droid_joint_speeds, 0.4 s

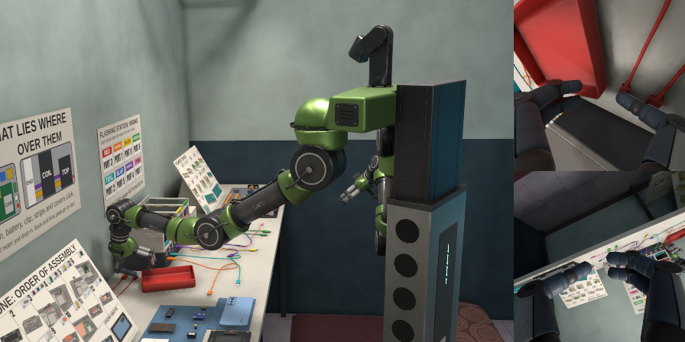R joints 56 4 130 27 -95 -136, 418 -452 127, 57 46 -68, -40 88 26, 19, tips 0 -19 130, 12 17 131, -12 18 130. L joints 15 49 49 4 -82 -154, 704 332 22, -25 -43 -87, 74 50 -46, 43, tips 0 30 129, 12 -29 131, -12 -30 131. Torso joints 509. Base. Camera -642 1300 735, 64 -74 -23, -76 -65 -3

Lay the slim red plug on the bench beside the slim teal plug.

[0.00, 0.00, 0.00, 0.00, 0.00, 0.00, 0.85, 0.000, 0.000, 0.000, 0.000, 0.000, 0.000, 0.000, 0.000, 0.000, 0.05, -0.03, 0.06, 0.01, -0.03, -0.04, 0.65, 0.000, 0.003, 0.000, 0.000, 0.000, 0.000, 0.000, 0.000, 0.000, 0.000, 0.000, 0.000, 0.000]
